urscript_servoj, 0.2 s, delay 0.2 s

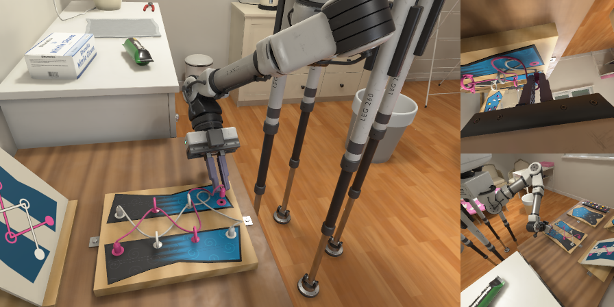R joints -40 114 116 136 113 102 24, 637 44 61, 39 67 -63, -87 50 0, 10. Torso joints 594. Base. Camera 1027 369 505, -64 -50 -58, -65 76 6
servoj([-0.6977, 1.9846, 2.0192, 2.3728, 1.9783, 1.7765, 0.4210])
rq_move(231)
set_torso([0.594])
set_base([0.000, 0.000, 0.0000])

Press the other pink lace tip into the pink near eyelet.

servoj([-0.6807, 1.9589, 2.0558, 2.3599, 2.0073, 1.7725, 0.4052])
rq_move(255)
set_base([0.000, 0.000, -0.0001])
